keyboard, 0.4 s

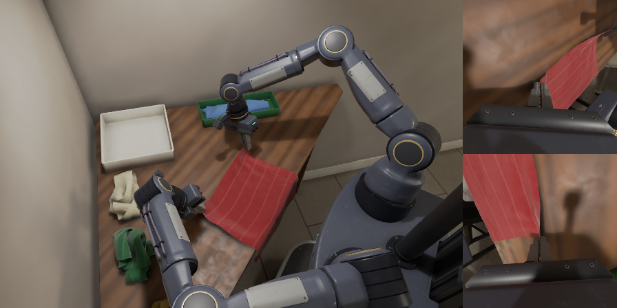R 87 855 713, 28 93 -23, -73 36 58, 2. L -58 856 471, 44 84 31, 76 -54 37, 2. Base. Camera 889, 3 78 62, 100 -4 0

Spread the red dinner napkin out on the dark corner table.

R> a48 f6 w27 i3 e1 j3 z2 L> a49 f7 w29 k4 q4 z2
